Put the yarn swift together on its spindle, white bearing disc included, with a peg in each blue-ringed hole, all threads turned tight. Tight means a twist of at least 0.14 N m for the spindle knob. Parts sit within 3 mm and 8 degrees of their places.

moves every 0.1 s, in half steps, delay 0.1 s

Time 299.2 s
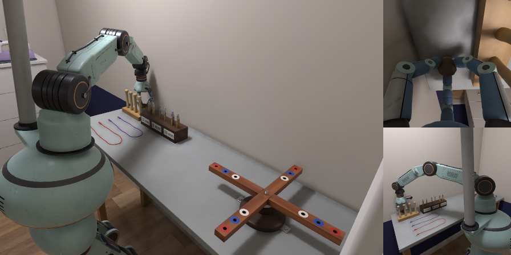C526 R435635598502600502401502485026t500479645i518511645m482511645e425536517

R500464500
R498480499
hold
R500500500
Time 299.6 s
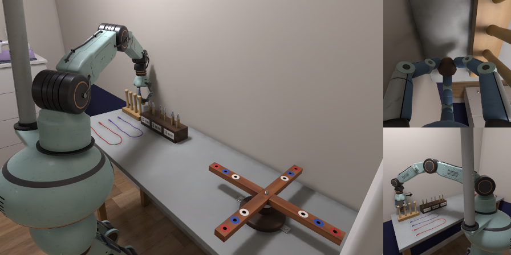C526 R435629598502600502401502485026t500479645i518511645m482511645e425533516

hold
R500496500
R500474500500502500500
R501446498500504500500
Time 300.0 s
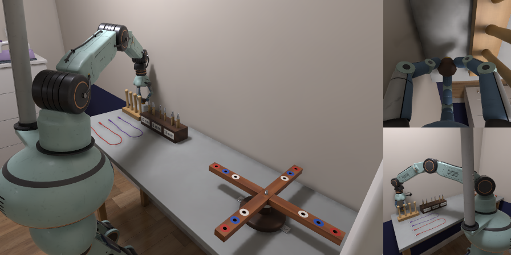C526 R435627598502600502401502486026t500479645i518511645m482511645e425532516

R503420493500506500500
R506404485500508500500
R513400473500508500500
R521406457497510501500t500523488i472484481m528481480
